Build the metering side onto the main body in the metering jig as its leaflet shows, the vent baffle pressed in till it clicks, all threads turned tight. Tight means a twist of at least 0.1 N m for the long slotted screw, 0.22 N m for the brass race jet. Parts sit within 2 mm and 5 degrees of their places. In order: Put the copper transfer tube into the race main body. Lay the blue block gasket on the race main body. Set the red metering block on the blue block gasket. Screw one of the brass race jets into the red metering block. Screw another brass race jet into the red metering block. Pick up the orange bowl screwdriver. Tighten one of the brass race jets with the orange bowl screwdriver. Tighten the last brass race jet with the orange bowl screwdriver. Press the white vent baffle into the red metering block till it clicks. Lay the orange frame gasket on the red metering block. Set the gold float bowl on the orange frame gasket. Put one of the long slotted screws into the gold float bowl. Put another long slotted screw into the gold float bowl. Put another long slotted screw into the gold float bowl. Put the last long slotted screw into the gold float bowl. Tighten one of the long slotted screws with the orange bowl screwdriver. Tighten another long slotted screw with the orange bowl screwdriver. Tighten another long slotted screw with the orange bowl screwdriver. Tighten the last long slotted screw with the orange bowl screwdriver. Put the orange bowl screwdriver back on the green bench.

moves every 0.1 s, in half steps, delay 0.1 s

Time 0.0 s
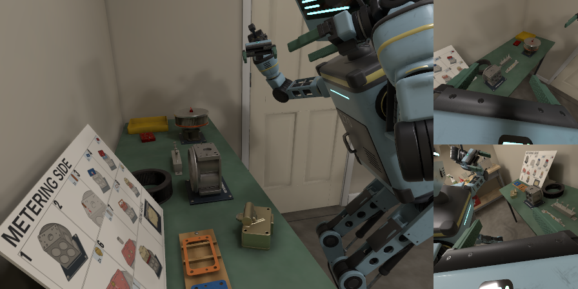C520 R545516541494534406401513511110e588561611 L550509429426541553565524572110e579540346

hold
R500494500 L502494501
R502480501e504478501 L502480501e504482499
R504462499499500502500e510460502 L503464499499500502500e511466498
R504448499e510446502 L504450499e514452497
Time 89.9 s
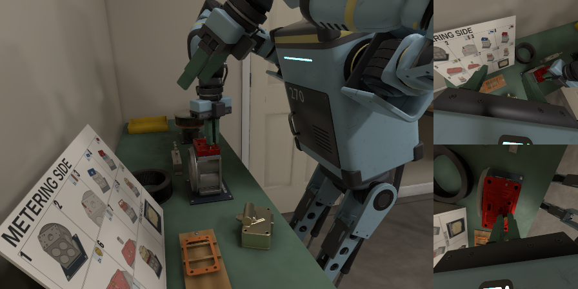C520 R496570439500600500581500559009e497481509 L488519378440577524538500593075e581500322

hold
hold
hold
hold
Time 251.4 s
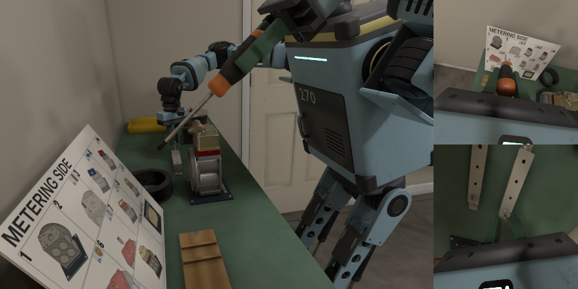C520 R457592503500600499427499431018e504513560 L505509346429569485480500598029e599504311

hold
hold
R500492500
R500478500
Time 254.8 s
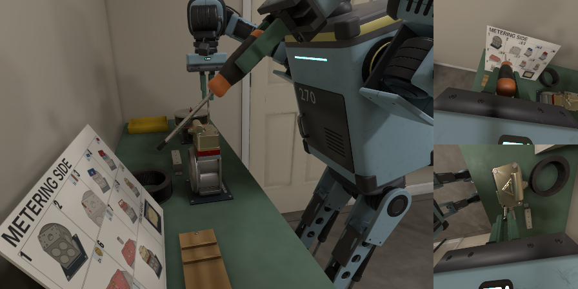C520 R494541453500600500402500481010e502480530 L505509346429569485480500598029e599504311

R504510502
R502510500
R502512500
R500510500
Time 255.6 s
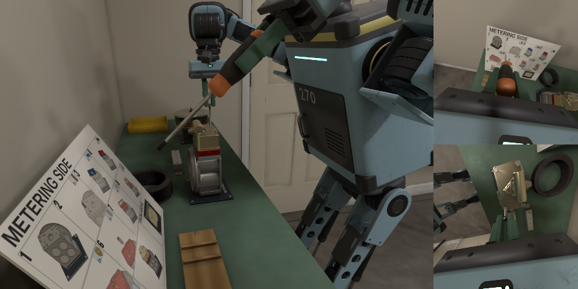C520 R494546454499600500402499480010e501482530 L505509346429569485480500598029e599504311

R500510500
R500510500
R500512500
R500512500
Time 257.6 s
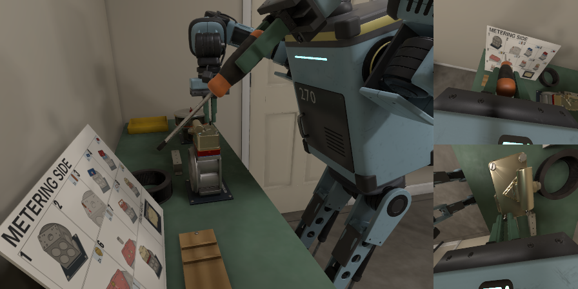C520 R494558454499600500402499480010e499487530 L505509346429569485480500598029e599504311

R500510500
R500512500
R500500500
hold
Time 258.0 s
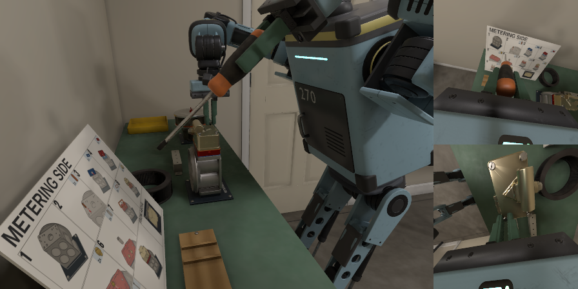C520 R494559454499600500402499481010e498488529 L505509346429569485480500598029e599504311

hold
hold
hold
hold
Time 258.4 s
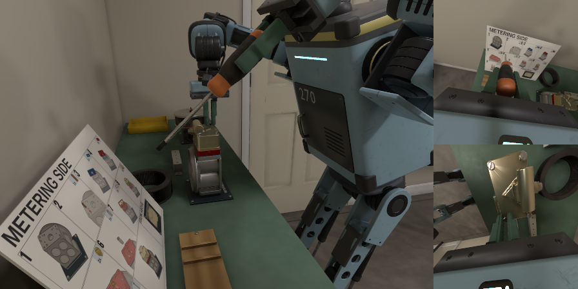C520 R494559454499600500402499480010e498488530 L505509346429568485480500598029e599504311

R500500500500500500510
hold
R500500500
hold
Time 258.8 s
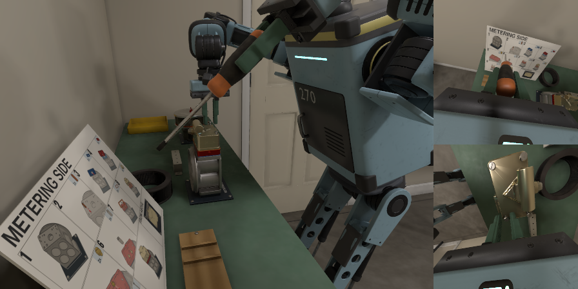C520 R495559454499600500402499480020e498487530 L505509346429569485480500598029e599504311

R500492500 L499498514502496496500
R500478500 L495498538507490490500
R498462500 L491496568511484485500
R498452502 L490496589513478481500
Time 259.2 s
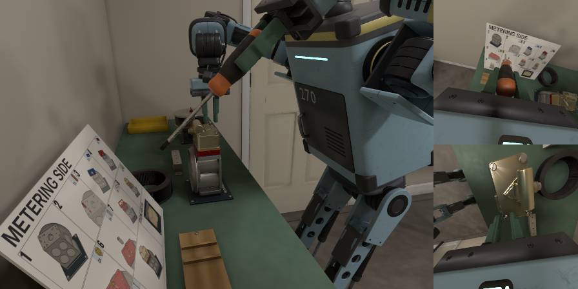C520 R495555454499600500402499480020e499486530 L504509352433573484475498597029e590499313

R491448517494510504500 L489496601516476477500e395434539
R477452546483528511500 L491496604518474475500e396428555
R465456568475540514500 L491496606518474475500
R461456575473544516500 L490494608518474475500
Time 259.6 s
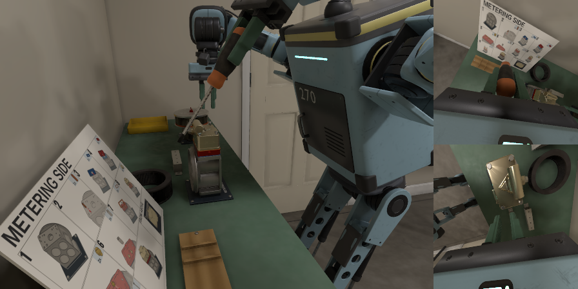C520 R491545460493599492400493494020e505482544 L502508373450585482456493590029e568484324

R461456573473544514500 L491496606518474475500
R461454571471542512500 L491494604518474477500e426452579
R461454571469542512500 L491494606518474477500e442446584
R461452573467540510500e562524591 L490492608518474475500e450452585
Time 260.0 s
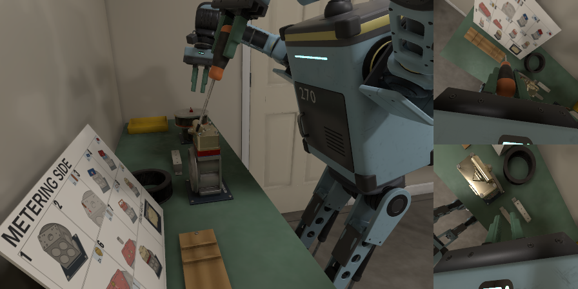C520 R482535476478594476405485529020e516485567 L501507396470594486438492578029e552474341

R461454575465540508500 L490494608518476475500e446472584
R459452573465540508500 L491492606518476477500e450482583
R463458568468536506500 L491500600516476477500
R468462560472530504500 L492504592516476479500
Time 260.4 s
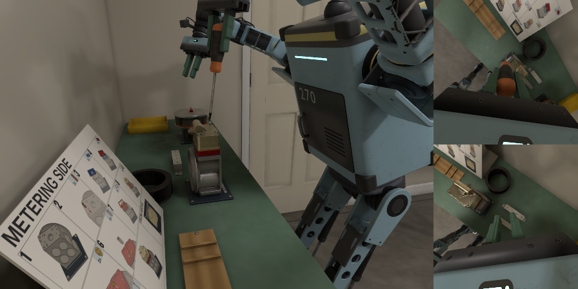C520 R474525492463584461420492559020e529493583 L499506419491599494423497563029e541469360

R475470546478524504500 L493516568513482485500
R482480531484516503500 L498528532
R491488515492508501500 L500530506
L500520498
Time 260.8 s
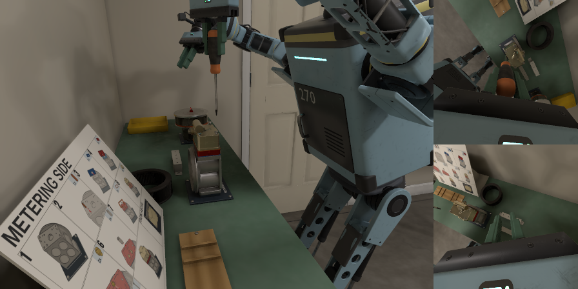C520 R469519501454577455430500571020e535498588 L498510431500600500416500555029e536471366

L500510498
R500500500500500500500
hold
hold
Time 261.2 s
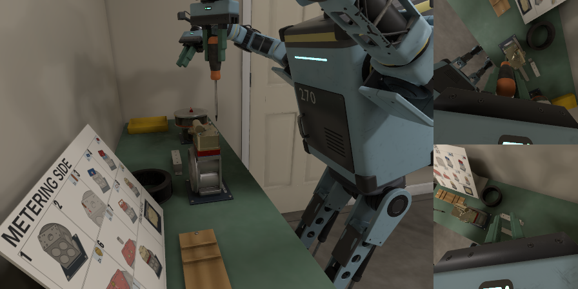C520 R469518501454576455430500572020e535498588 L498512431500600500417500555029e536472365

L500500498
hold
hold
hold
L489484513
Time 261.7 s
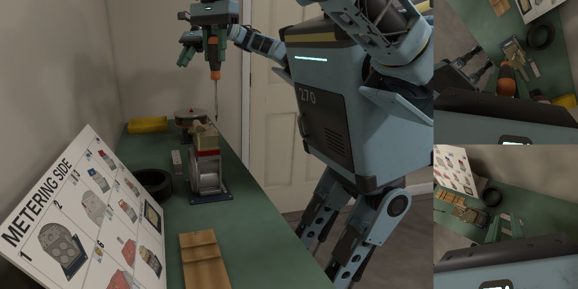C520 R469518501454576455430500572020e535498588 L498512431500600500417500555029e536472365

L478468527
L463464545
L450472559
L443488566
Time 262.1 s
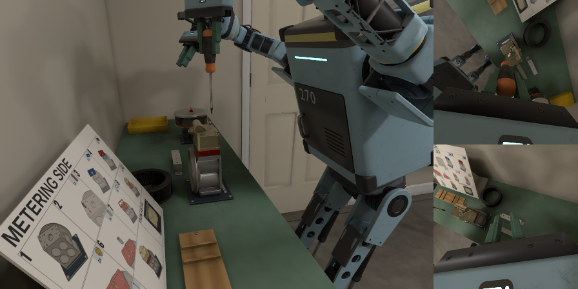C520 R469518501454577455430500572020e535498588 L492506438500600500417500555029e533470378

L443504564500500500500
L454526551
L470540534
L485542515
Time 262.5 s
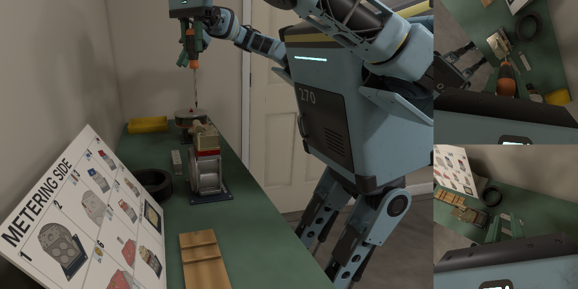C520 R469518501454577455430500572020e535498588 L481509451501600500417501555029e529474394

L494532504
L498522500
L500514500
hold
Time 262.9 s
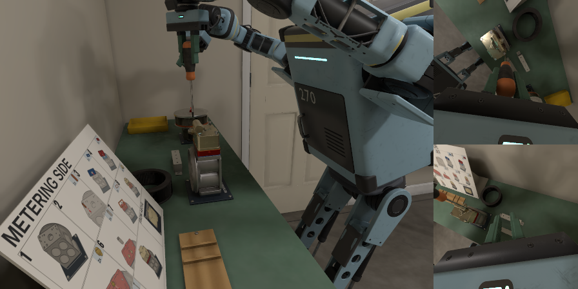C520 R469518501454576455430500572020e535498588 L480515452500600500417500555029e527476393

hold
hold
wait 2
L502500498500484500500
L504502496500460500500
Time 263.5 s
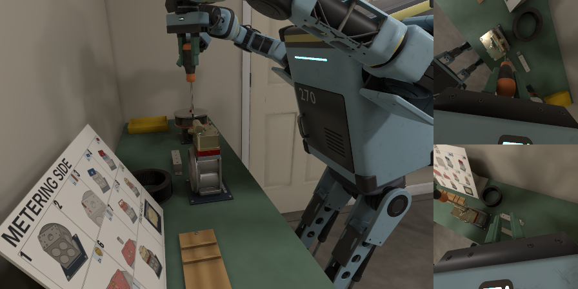C520 R469518501454576455430500572020e535498588 L480516452500600500416500554029e527476393

L504504496500458500500
L502504498500478500500
L500506502
L500506502
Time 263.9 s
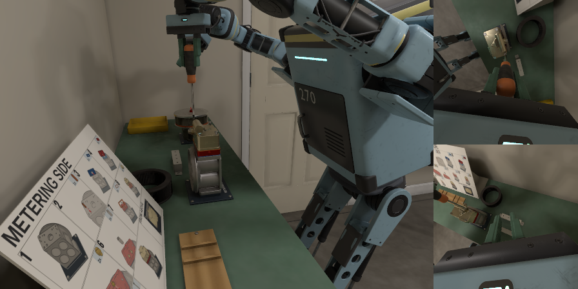C520 R469518501454576455430500572020e535498588 L481517451500600500406500534029e528476392

L500506500
L500506498
L500506500
L500506500
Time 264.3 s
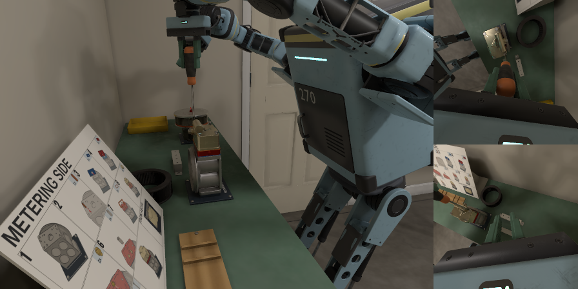C520 R469518501454576455430500572020e535498588 L481518451500600500406500534029e527476391

L500508500
L500508500
L500500500
hold
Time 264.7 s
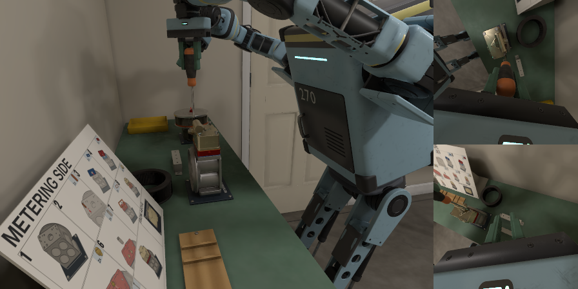C520 R469518501454576455430500572020e535498588 L481519451500600500406500534029e527476391

hold
hold
hold
hold
L500502500
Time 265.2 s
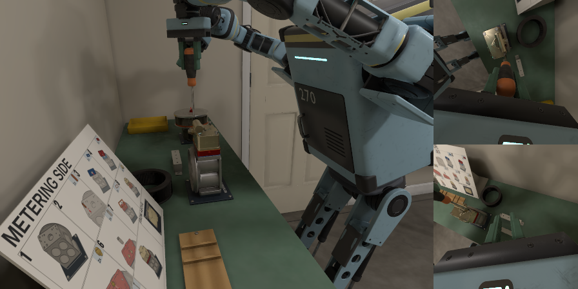C520 R469518501454576455430500572020e535498588 L481519451500600500406500534029e527476391

L500504500
L504504498
L506504498
L508504499
L508504497
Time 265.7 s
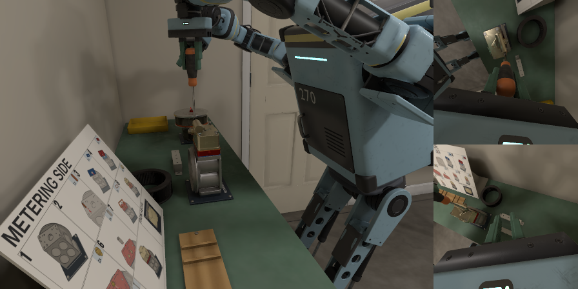C520 R469518501454576455430500572020e535498588 L482519451499600500406499534029e528476390

hold
hold
L498506502498504496500
L494508504498512496500
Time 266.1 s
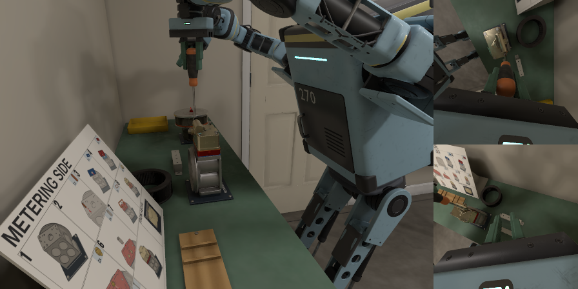C520 R469518501454576455430500572020e535498588 L482519451499600501406499535029e528476389

L494508504498524496500
L498508502500532498500
L500508500500522500500
hold
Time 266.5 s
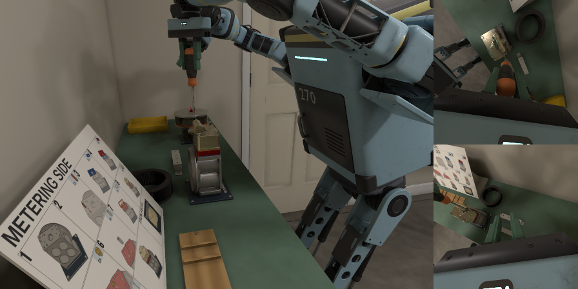C520 R469518501454576455430500572020e535498588 L481519451499600500414499550029e527477390

hold
hold
L500500500
L500494500500498498500
L496492502500482498500
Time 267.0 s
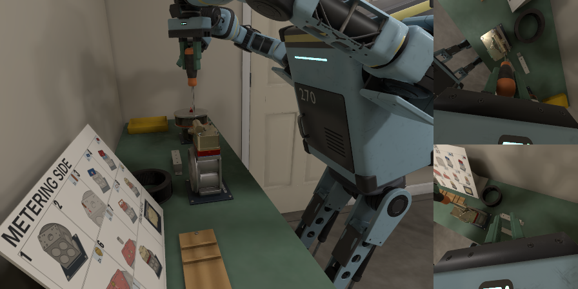C520 R469519501454577455430500572020e535498588 L481518451500600500414500550029e527477391

L494494504500466500500
L496500502500474500500
hold
L498502500
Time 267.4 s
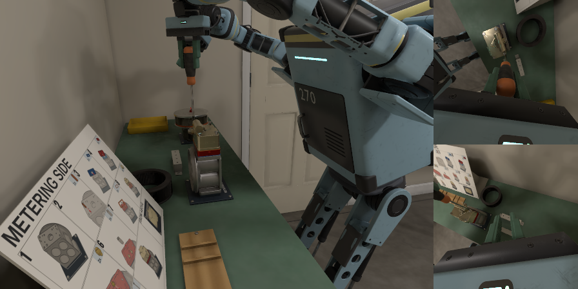C520 R469518501454576455430500572020e535498588 L480518452500600500406500535029e527476392

hold
hold
hold
L502502498500522500500
L502504498500540500500
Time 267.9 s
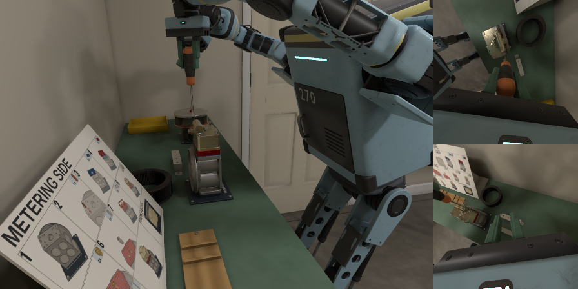C520 R469518501454576455430500572020e535498588 L480518452500600500407500537029e527477392

L502506498500530500500
hold
L504504498
L506504494
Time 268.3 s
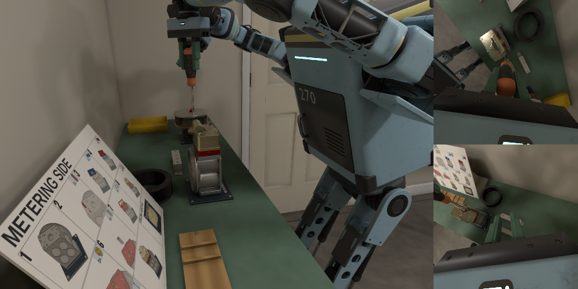C520 R469518501454576455430500572020e535498588 L481519451500600500415500553029e527477391

L509504493
L509504493
L508504495
L504504496496502496500
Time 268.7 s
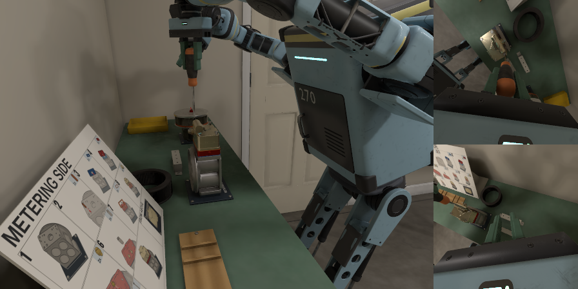C520 R469518501454577455430500572020e535498588 L482519450499600501415499553029e527477388

L496506502498506498500
L492508505498512498500
L492508505498522500500
L496508502498530500500
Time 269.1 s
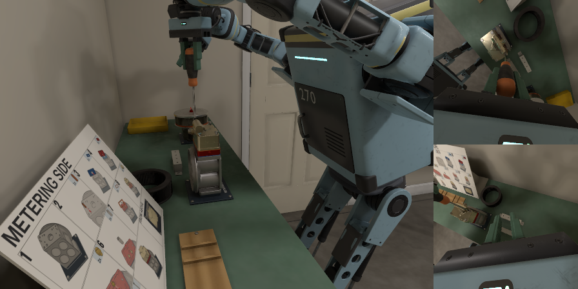C520 R469518501454576455430500572020e535498588 L481519451500600500419500559029e527478390

L498508500500522500500
hold
hold
hold
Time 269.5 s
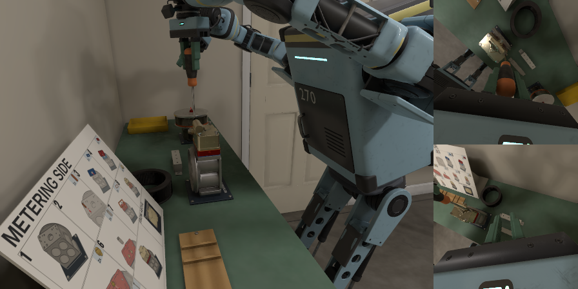C520 R469518501454576455430500572020e535498588 L481519451500600500427500569029e526478390

L498500500
L498494502500496500500
L496492502500472500500
L496494504500452500500
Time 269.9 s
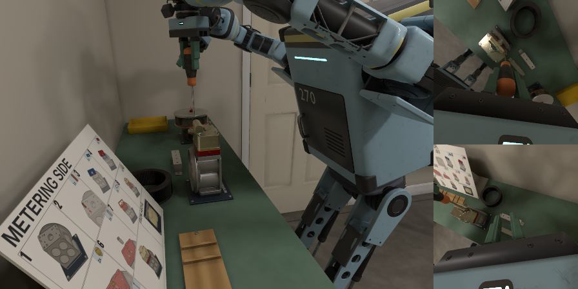C520 R469518501454576455430500572020e535498588 L480518451500600500422500562029e527478391

L496498504500464500500
L498502502
hold
L500502498
